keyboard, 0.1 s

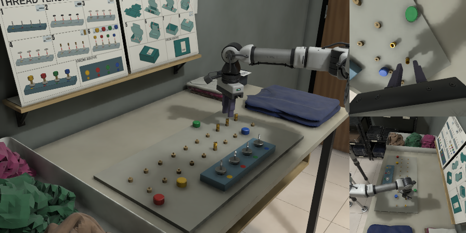R 201 528 1244, -1 100 0, -40 -1 92, 29. Base. Camera 597, 0 40 92, 100 0 0

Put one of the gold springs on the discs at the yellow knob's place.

> f5
